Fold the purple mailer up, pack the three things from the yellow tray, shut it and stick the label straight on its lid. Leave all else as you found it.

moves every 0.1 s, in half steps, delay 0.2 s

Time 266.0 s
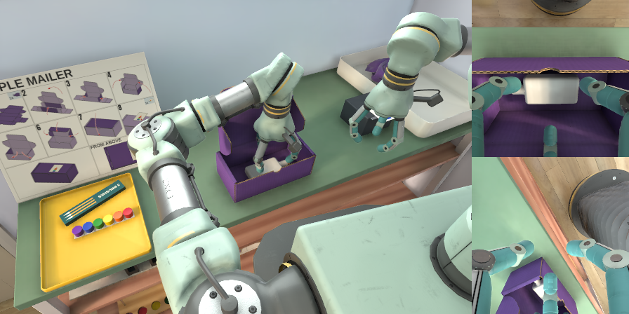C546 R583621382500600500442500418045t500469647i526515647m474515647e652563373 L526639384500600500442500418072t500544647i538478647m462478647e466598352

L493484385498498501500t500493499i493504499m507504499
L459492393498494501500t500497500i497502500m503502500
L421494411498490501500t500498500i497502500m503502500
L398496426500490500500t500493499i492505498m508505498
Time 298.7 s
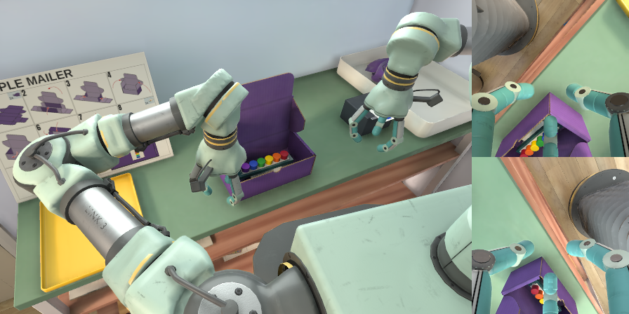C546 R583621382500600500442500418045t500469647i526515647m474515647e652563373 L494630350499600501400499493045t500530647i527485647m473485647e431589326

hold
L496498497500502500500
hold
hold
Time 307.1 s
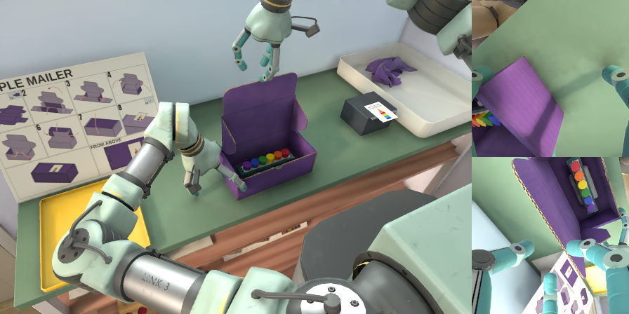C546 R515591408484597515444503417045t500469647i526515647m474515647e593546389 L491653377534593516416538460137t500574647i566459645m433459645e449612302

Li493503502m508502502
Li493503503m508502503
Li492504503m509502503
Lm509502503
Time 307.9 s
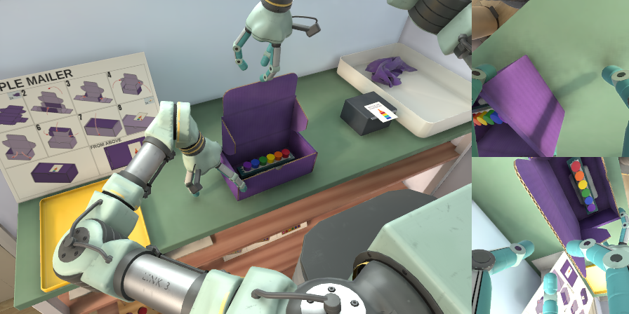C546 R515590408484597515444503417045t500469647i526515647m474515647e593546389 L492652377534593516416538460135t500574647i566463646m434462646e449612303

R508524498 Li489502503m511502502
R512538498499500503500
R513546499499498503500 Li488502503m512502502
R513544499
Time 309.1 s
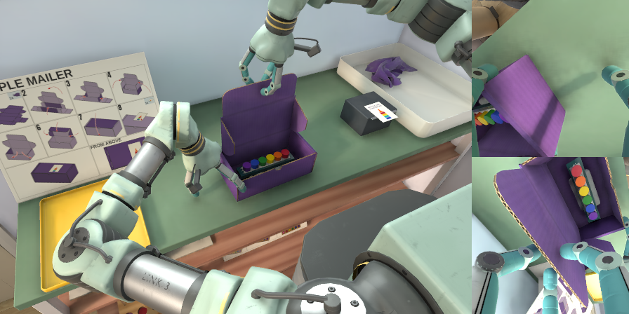C546 R517601408482597515445503417023t500482647i517510647m483510647e597552393 L492653377534593516416538460133t500574647i565464646m434463646e449612302

R505496497501500502500t500504500i496498500m503498500 Li485501503
R504498495t500503501i498499501m501499502 Lm516501503
R504498495503500501500t500504500i496498500m503498500 Li485501503
R504498495t500505500i495497500m504498500 Lm517501503
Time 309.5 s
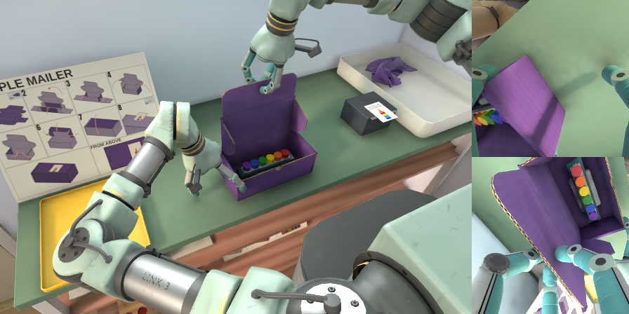C546 R517601407482597516445503417013t500486646i513507647m487507646e598552393 L492653377534593516416538460133t500574647i565464646m434463646e449612302

R504498495503500501500m504498500 Li484501503
Rt500505500i500500499m504498500
R504498495t500506500m505497500 Lm518501503
R504498495t500506499i500500499m505497499
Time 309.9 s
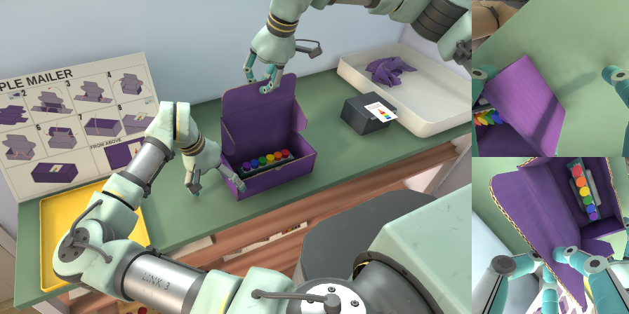C546 R517601407482597517444504417006t500490647i510506648m490505647e599552394 L492653377534593516416538460133t500574647i565464646m434463646e449612302

R504498495501500502500t500503498i496498498m503498498 Li483500503
Rt500509495i488493494m511494493 Lm519501503
Rt500515491i480488488m518490487
Rt500517489i478487485m521488484 Li482501503
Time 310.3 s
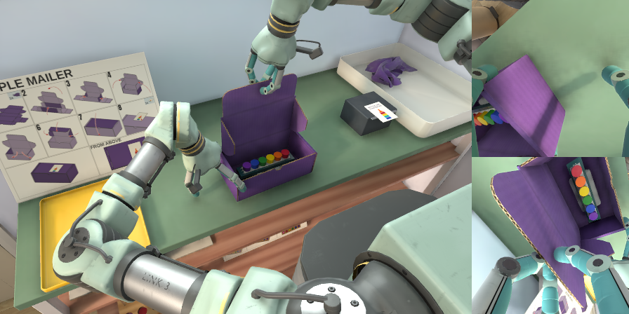C546 R518601406481597518445504417002t500493647i511506647m493504647e599552394 L492653377534593516416538460133t500574647i565463646m435463646e449612302

Lm520501503
Rt500517490
hold
Lm521502503
Li481502503
R505496497505500502500
R506498494512500505500 Li481502504m522501504
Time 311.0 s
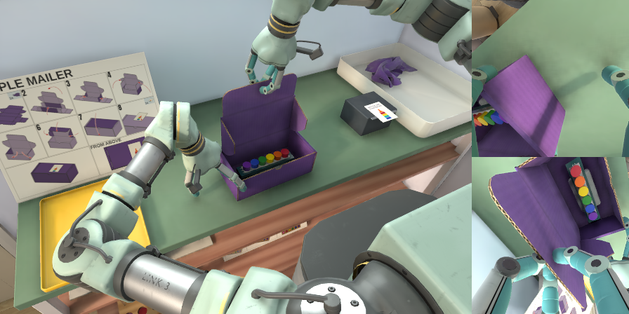C546 R518601406481597517445504417000t500494646i509506646m494503646e599552394 L492652377534593516416538460133t500574647i565463646m435463646e449612302

R509498491519500510500
R508500486526500513500 Li480502504
R510502485531500515500i479487485 Lm523502503
R511504483534500516500
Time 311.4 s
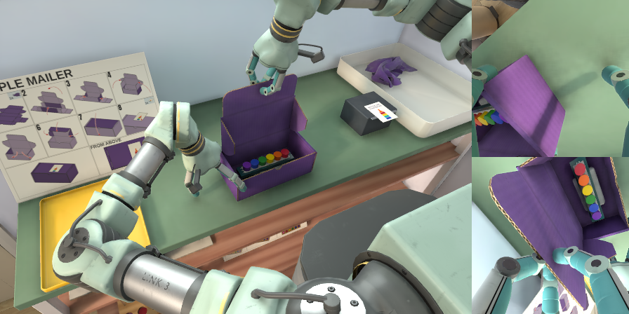C546 R518601406478595524444508417000t500494646i509506646m494504646e601552394 L492653377534593516416538460133t500574647i565463646m435463646e449612302

R511506483535502517500
R512508480535502517500 Li480503503m524502503
R512510480535502517500 Li479503503
R513512479534500516500
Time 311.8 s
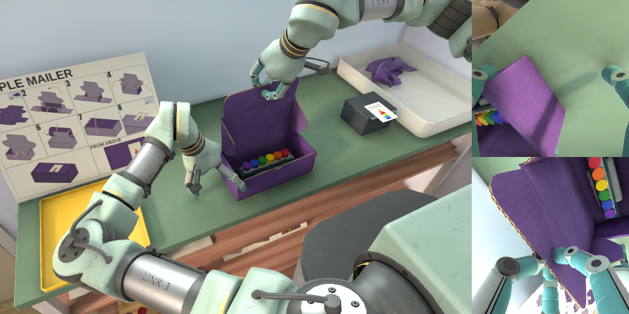C546 R519602403469585543443520420000t500494646i510506646m494503646e606551395 L492652377534593516416537460133t500574647i565463647m435463646e449612303

R512516477531502515500
R513518474529504511500 Lm525502502
R516524471524506507500
R517530468520508503500
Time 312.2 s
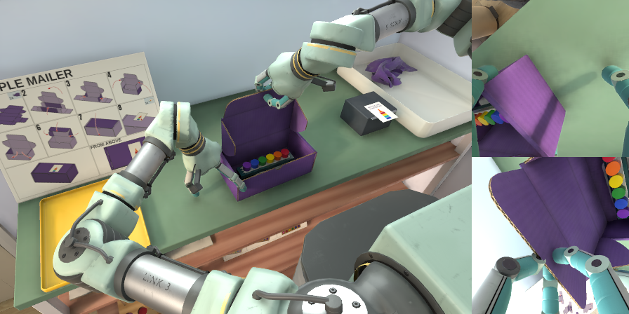C546 R521602400463574556441528424000t500494646i509506646m494503646e607550395 L492652377534593516416537460133t500574647i565463647m435463646e449612303

R514538472518510499500 Lm526501502
R511546475515510498500 Li479503503
R504548491517512497500
R495546507520514498500 Li478503502m527502503
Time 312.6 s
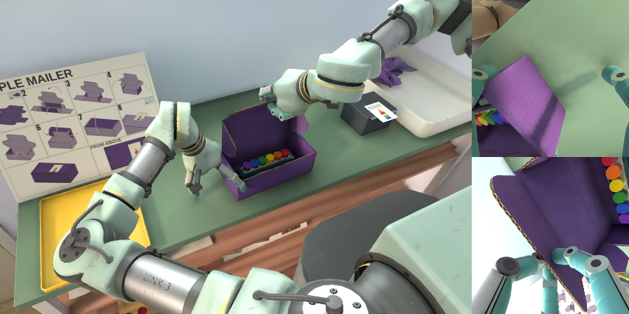C546 R523606395464565567437536431000t500494646i509505645m495503645e600548392 L492653377534593516416537460133t500574647i564463647m435463646e449612303

R489544522523518496500
R485542527526522497500e420506467 L502496499
R486542528526522497500m520490486e414502456 Lm528502503
R487540530527522499500i476488484e412500448 Li478503503
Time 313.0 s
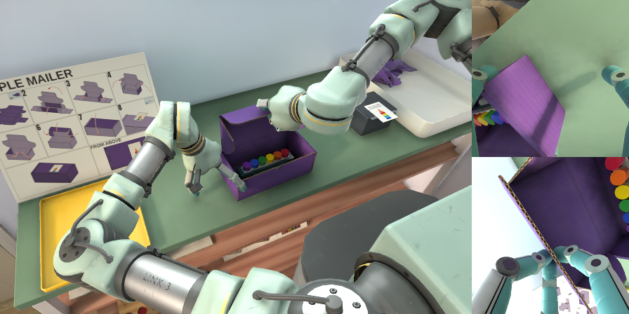C546 R522613397470556578432545442001t500494647i511505647m494502645e590548388 L492653377534593516416537460132t500574647i564463646m435463646e449612303

R487540530525520500500e419504449
R489540529523518501500e425510452 Lm528502503
R489540529517512502500e438520463 Lm529502503
R490542528513508502500i475487483e452526476 Li477504504
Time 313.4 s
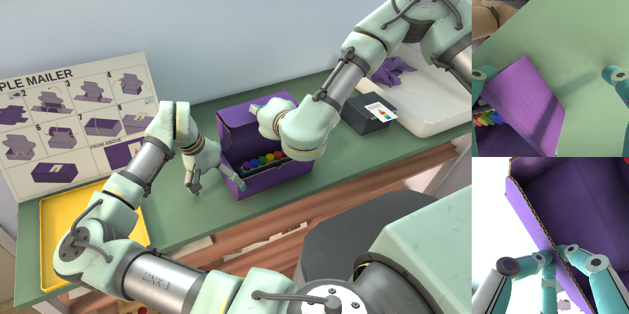C546 R519618402479542588426552458002t500494647i512506648m493501645e576547379 L492652377534593516416538460133t500574647i564463646m435463646e449612303

R493538524e469528490
R495534519e479526496
R501518506495500498500i475485482 Lm529501503
R508498493485494497500 Li475505504
